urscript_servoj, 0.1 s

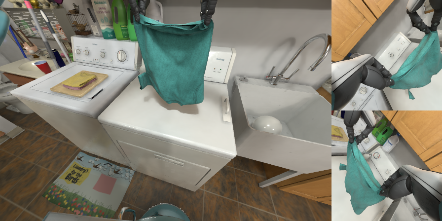R joints 125 16 -68 71 79 -101 45, 539 -70 1316, 0 0 -100, 99 17 0, 0, tips 16 38 125, 21 51 126, 8 52 126. L joints 125 21 -71 59 87 -92 18, 581 124 1316, 0 0 -100, -91 42 0, 0, tips 17 -37 125, 22 -52 126, 6 -43 123. Torso joints 299. Base. Camera 152 7 1356, 69 6 -72, 8 -100 0
servoj([2.1823, 0.2775, -1.1834, 1.2438, 1.3725, -1.7609, 0.7797]) # right
rq_move(255) # right
set_thumb([0.016, 0.038, 0.125]) # right
set_index([0.021, 0.051, 0.126]) # right
set_middle([0.008, 0.052, 0.126]) # right
servoj([2.1818, 0.3594, -1.2397, 1.0370, 1.5265, -1.6066, 0.3063]) # left
rq_move(255) # left
set_thumb([0.017, -0.037, 0.125]) # left
set_index([0.022, -0.052, 0.126]) # left
set_middle([0.006, -0.043, 0.123]) # left
set_torso([0.299])
set_base([0.000, 0.000, 0.0000])

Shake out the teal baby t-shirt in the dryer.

servoj([2.2009, 0.2488, -1.1853, 1.1544, 1.3634, -1.7526, 0.7215]) # right
set_thumb([0.019, 0.075, 0.106]) # right
set_index([0.019, 0.027, 0.113]) # right
set_middle([0.005, 0.040, 0.119]) # right
servoj([2.2036, 0.3019, -1.2405, 0.9149, 1.5180, -1.6070, 0.2450]) # left
set_thumb([0.019, -0.074, 0.107]) # left
set_index([0.018, -0.026, 0.113]) # left
set_middle([0.005, -0.037, 0.119]) # left
